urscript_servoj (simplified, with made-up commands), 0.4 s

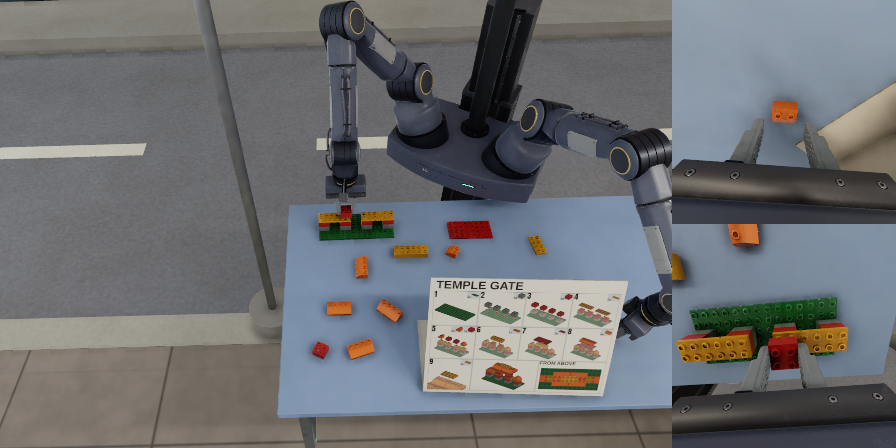R joints 7 36 4 113 -39 37 -2, 419 -223 84, -1 0 -100, 51 -86 -1, 30. L joints 32 51 -26 65 13 66 14, 423 543 50, -9 -23 -97, 92 -39 0, 46. Torso joints 517. Base. Camera 1269 245 1185, -55 -33 -77, -49 87 -2
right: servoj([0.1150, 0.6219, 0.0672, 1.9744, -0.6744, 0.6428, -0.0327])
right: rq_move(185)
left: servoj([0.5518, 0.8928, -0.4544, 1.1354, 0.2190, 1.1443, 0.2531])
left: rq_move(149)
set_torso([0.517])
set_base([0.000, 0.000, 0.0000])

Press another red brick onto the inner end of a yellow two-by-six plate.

right: servoj([0.1208, 0.6212, 0.0666, 1.9738, -0.6747, 0.6417, -0.0389])
right: rq_move(255)
left: servoj([0.5518, 0.8924, -0.4543, 1.1361, 0.2188, 1.1435, 0.2523])
set_base([0.000, 0.000, 0.0001])
